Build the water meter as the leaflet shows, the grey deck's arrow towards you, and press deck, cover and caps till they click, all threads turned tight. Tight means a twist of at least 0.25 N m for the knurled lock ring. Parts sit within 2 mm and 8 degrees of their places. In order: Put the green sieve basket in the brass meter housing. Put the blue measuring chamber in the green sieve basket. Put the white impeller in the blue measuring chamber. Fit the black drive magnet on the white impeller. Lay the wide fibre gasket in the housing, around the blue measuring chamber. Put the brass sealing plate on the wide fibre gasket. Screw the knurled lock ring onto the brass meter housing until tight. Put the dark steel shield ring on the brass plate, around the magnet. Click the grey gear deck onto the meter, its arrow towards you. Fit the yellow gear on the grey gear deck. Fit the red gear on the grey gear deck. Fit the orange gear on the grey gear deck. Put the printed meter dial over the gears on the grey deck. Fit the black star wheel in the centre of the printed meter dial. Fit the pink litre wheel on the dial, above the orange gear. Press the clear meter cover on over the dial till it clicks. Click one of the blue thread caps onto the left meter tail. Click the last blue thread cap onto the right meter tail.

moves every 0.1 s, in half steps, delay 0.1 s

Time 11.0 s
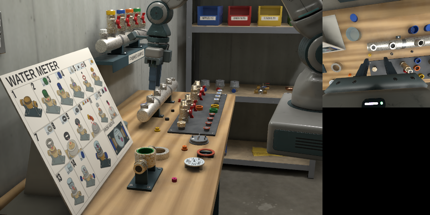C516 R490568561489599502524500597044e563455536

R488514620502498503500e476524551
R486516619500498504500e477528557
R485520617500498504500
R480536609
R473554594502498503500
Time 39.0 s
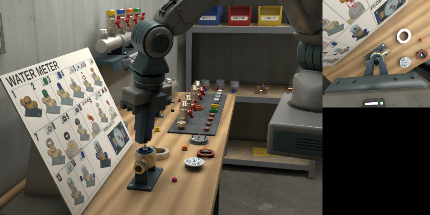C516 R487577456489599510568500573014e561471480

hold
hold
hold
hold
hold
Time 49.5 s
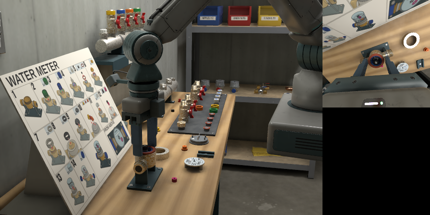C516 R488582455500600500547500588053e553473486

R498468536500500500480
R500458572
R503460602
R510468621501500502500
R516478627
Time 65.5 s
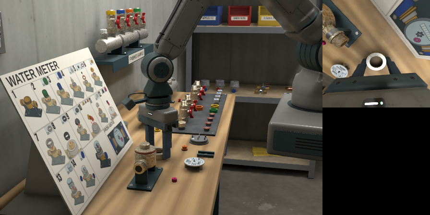C516 R495599490500600500436500577057e546471506

hold
hold
R500480500500496500500
R499458498500490500500
R497432488500468500500
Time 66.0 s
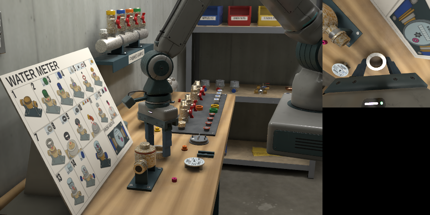C516 R495595489500600500433500575057e548468507

R494416473500446500500e535464512
R491420457500434500500e527474507
R489436444499430498500e515488503
R486454436499430498500
R485466430500430500500
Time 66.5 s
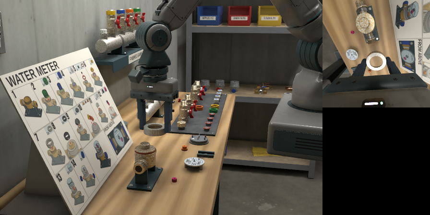C516 R492576475500600500402500519057e554463509

R486474423500430500500
R484482419500432500500
R485500426498442501500
R487516438498454501500
R491522461500470500500
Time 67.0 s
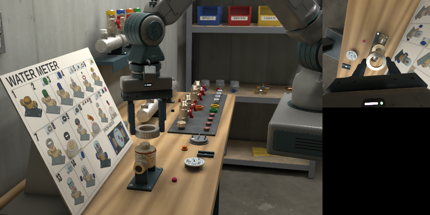C516 R488575457500600500406500467057e548470503

R497520483500484500500
R501514497
R501508502498498501500
hold
hold
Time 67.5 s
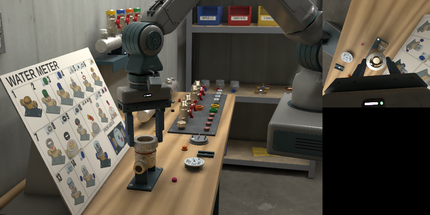C516 R488578456500600500407500462057e546472502

hold
hold
hold
hold
hold
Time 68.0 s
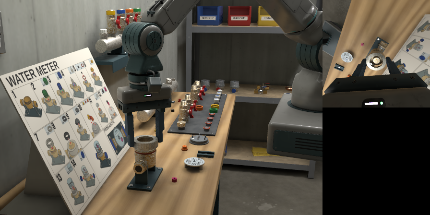C516 R488578456500600500407500462057e546472502

R500500500
R500504500
R499506498
R500508500
R500508500
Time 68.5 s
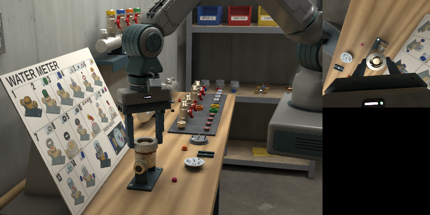C516 R488579455500600500407500462057e546473502

R500508500
R500508500
R500510500
R501508502
R500504500502500499500
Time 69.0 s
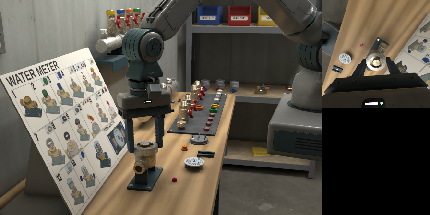C516 R488581455500600500407500462058e545474502

hold
hold
R500504500499550498500
R498504501500600500500
R498504501502620499500
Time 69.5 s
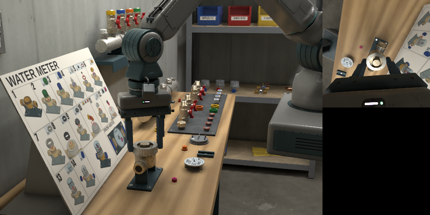C516 R488581455500600500400500507057e546473499

R498504501502622499500
R498504501501622502500
R498504501501622502500
R498504501503622501500
R498502501503622501500e522502457
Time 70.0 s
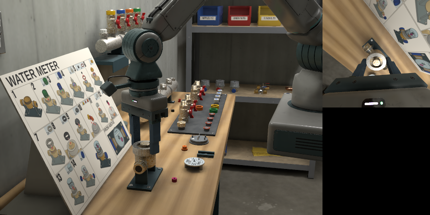C516 R488581455501600500452500588057e551473490

R498502501501622502500
R498502501501622502500
R498502501503622501500
R498502501503622501500
R498502501503622501500
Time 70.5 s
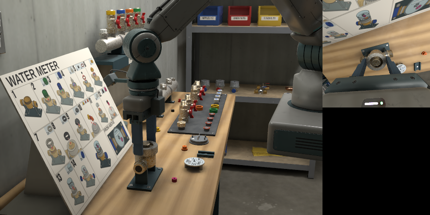C516 R488582455500600499558500581057e556474481

R498502501503620501500
R498502501503620501500
R498502501503622501500e522518457
R498500501500622500500
R498500501500622500500
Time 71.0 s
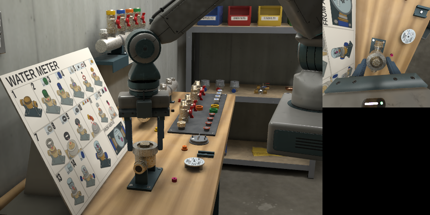C516 R488582455500600500596500473057e562477471

R498500501501622502500
R496500500503614501500
R496500500501572502500
R496500500501518502510
R496500500501454502500
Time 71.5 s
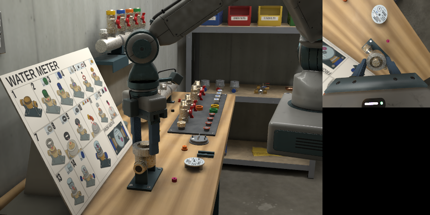C516 R488582455501600500561500421062e564481465

R498502501500404500500e490486522
R501500502498382501500
R503500501499378498500
R500500500499378498500
R500500500500378500500
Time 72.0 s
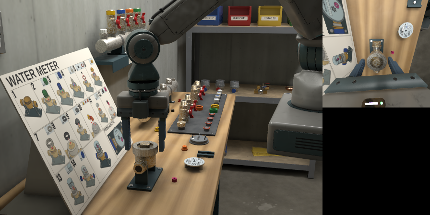C516 R488582456501600500600499510067e560477473

R500498500498380501500
R503500501499380498500
R500500500499378498500e483494531
R500500500499378498500
R502500499499380498500
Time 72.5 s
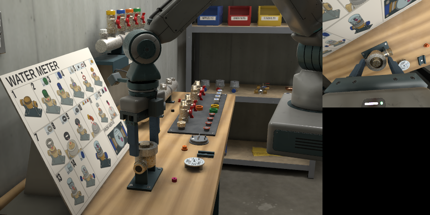C516 R488582455500600500524500597067e555474482

R501500502500380500500
R500500500500378500500
R500500500499378498500
R500500500499380498500
R501500502499380498500
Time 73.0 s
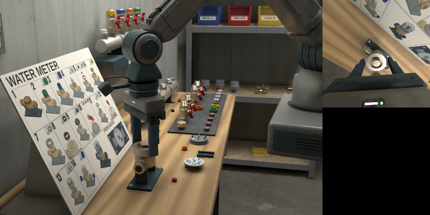C516 R488582455500600500423500564067e550473492

R502500499499378498500
R500500500499378498500
R500500500497380499500e484502528
R501500502497380499500
R503502501500378500500
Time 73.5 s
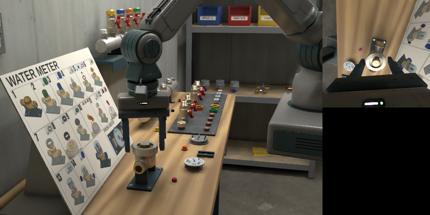C516 R488582455500600500405500468067e545474501

R501502502500378500500
R500500500499380498500
R500498500499388498500
R500500500500428500500
R500500500498474501500
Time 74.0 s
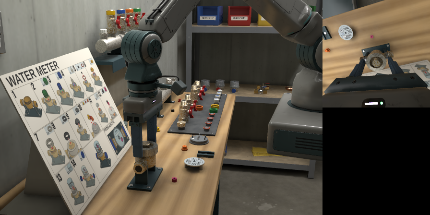C516 R488582456500600501473501404067e540477508

hold
hold
R500500500500550500485
R500500500500600500500
R500498500503620501500
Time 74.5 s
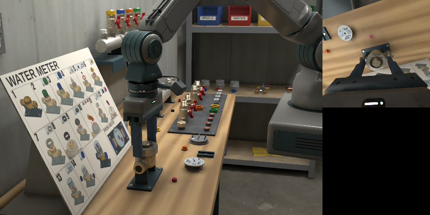C516 R488582456500600500443500418057e542476506

R500498500503622501500
R500498500501622502500
R500498500500622500500
R500498500500622500500
R500498500503620501500
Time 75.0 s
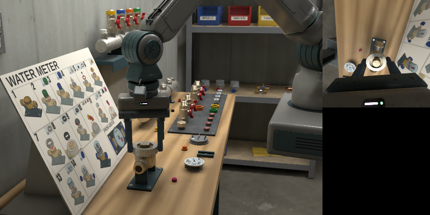C516 R488582456500600500401500517058e547473498

R500498500503620501500
R498498501501622502500e523498459
R498498501501622502500
R498498501501622502500
R498498501504620502500
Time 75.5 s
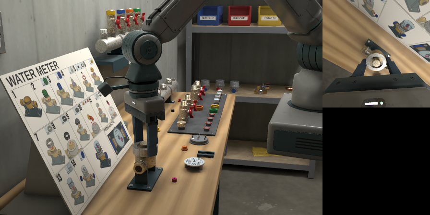C516 R488582455501600499483501599058e552473488

R498498501504620502500
R498498501504622502500
R498498501503622501500
R497498502503620501500
R497498502503620501500
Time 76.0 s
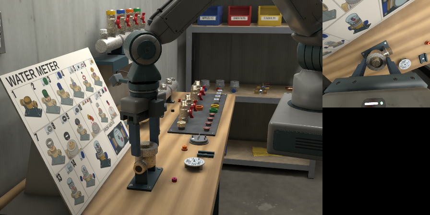C516 R488583455500600499574500567058e557475479

R497498502503622501500
R497496502503622501500e522518458
R497496502503622501500
R497496502503612501500
R497496502501570502500
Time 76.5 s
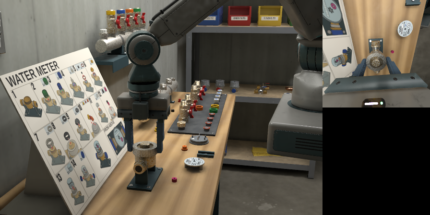C516 R488583455501600500591500458058e562479469

R498496501500518500510
R498496501500454500500
R499498503500404500500
R501502502500382500500
R501502502499378498500
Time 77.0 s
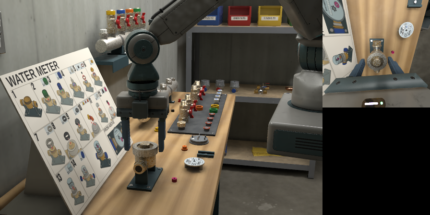C516 R488582456500600501600500510068e560477473

R501500502499378498500
R501500502499380498500
R502500499499380498500e485492530
R502500499499380498500
R500500500499378498500
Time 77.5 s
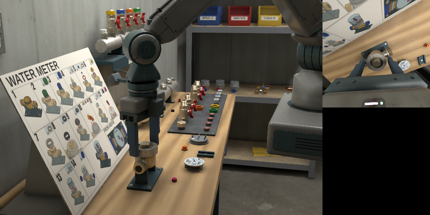C516 R488582455501600501524499597068e555474482

R501500502499378498500
R501500502497378499500
R500500500497380499500
R500500500500380500500
R500500500500380500500
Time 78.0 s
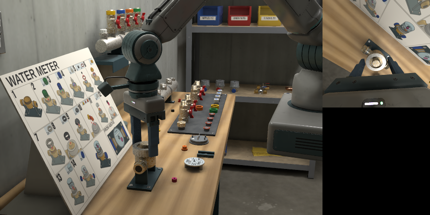C516 R488582456500600500430500572068e550473492

R502500499499378498500
R501500502499378498500e482504529
R500500500499380498500
R502500499499380498500
R501500502497378499500
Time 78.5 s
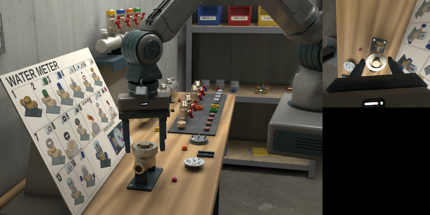C516 R488582455501600501405501468068e545474501

R501502502497378499500
R500500500500380500500
R499500498500380500500
R502500499499378498500
R501500502497386499500
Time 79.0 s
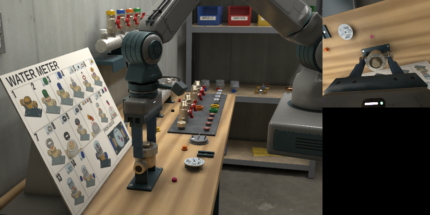C516 R488582455500600501488501401068e539478510

R500500500497430499500
R500500500500474500500
hold
hold
R500500500500552500484
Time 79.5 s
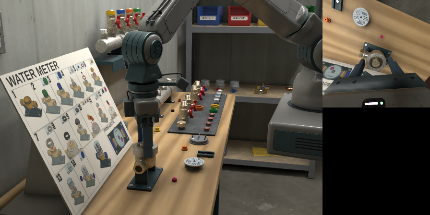C516 R488582456500600500516500401068e538479513

R500500500500600500500
R500498500501620502500e525480463
R500498500501622502500
R500498500503622501500
R500498500502622499500
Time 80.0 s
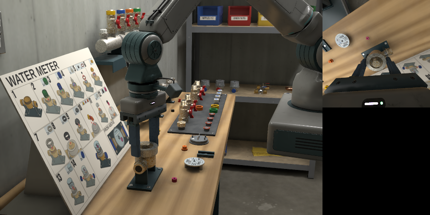C516 R488583456500600500426500433058e543475504

R500498500503622501500
R500498500503622501500
R500498500501620502500
R500498500501620502500
R498498501501622502500
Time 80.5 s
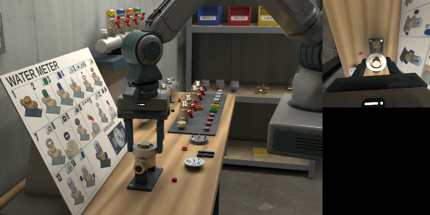C516 R488583456501600500407501538058e548474495

R498498501501622502500
R498498501501620502500e524498458
R498498501503620501500
R498498501503622501500
R498496501504622502500
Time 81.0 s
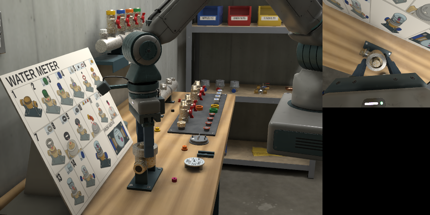C516 R488583455501600499494501600058e553474486

R498496501504622502500
R498496501503622501500
R498496501503620501500
R498496501503620501500
R497496502503622501500
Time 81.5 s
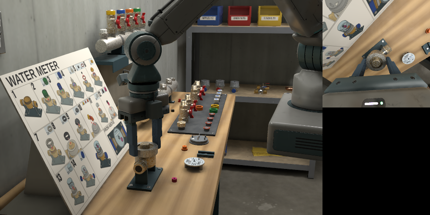C516 R488583455500600499592500539058e558475477

R497496502502614499500
R497496502502570499500
R498496501502518499510
R498496501502456499500
R499498503500408500500
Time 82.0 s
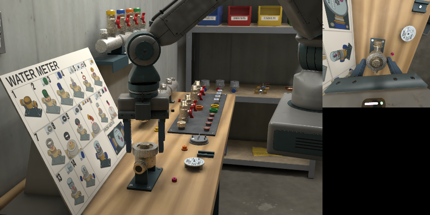C516 R488582455500600500598500520068e560477473

R501502502499388498500e485490530
R501502502499384498500
R502500499500384500500
R501500502500384500500
R501500502499384498500
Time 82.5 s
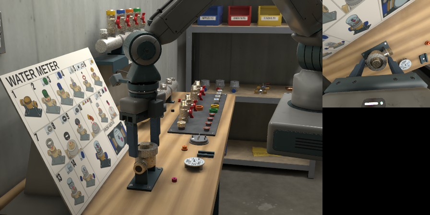C516 R488583456500600500540500592068e555474482

R500500500499384498500
R500500500500384500500
R500500500500384500500
R500500500499384498500
R501500502499384498500e484500528
